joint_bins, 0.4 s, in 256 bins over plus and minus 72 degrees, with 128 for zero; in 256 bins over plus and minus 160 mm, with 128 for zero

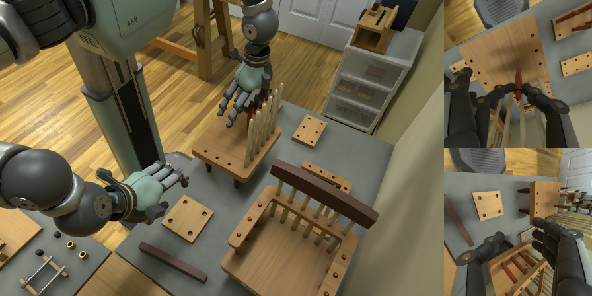R joints 106 84 -107 112 -67 35 34, 428 -319 262, 0 64 -77, 0 77 64, 46, tips 0 -32 145, 23 32 146, 0 32 146, -23 31 146. L joints 113 13 -107 109 -71 18 69, 449 5 262, 0 -1 -100, 46 89 -1, 8, tips 0 14 144, 23 -81 144, 0 -11 146, -23 -81 144. Torso joints 812. Base. Camera 694 -522 823, -33 52 -79, 84 54 0

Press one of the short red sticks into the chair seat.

128 128 128 128 128 128 128 94 128 128 128 128 128 128 128 128 128 128 128 128 129 100 126 100 132 136 151 0 128 128 128 128 128 128 128 128 128 128 128 128 128 128 128 128
